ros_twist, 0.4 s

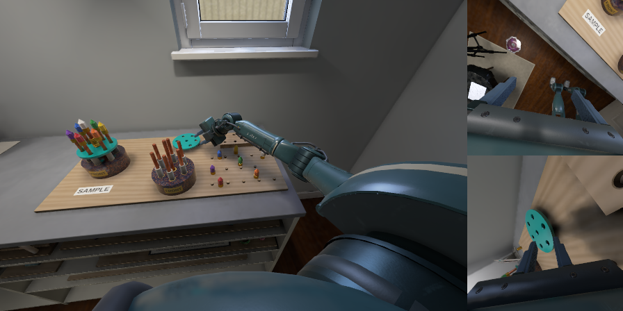R 702 -234 71, 67 42 -62, -53 -32 -79, 32. L 466 368 296, 0 0 -100, 0 -100 0, 110. Base. Head -32 40. Camera 102 -44 490, 65 -40 -65, -52 -85 0

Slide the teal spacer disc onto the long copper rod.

right_twist: {linear: {x: 0.025, y: 0.016, z: -0.039}, angular: {x: 0.00, y: 0.00, z: 0.00}}
right_gripper: {position: 0.032}
left_twist: {linear: {x: 0.000, y: 0.000, z: 0.000}, angular: {x: 0.00, y: 0.00, z: 0.00}}
left_gripper: {position: 0.110}
cmd_vel: {linear: {x: 0.000, y: 0.000}, angular: {z: 0.000}}
head: {pan: 0.00, tilt: 0.00}
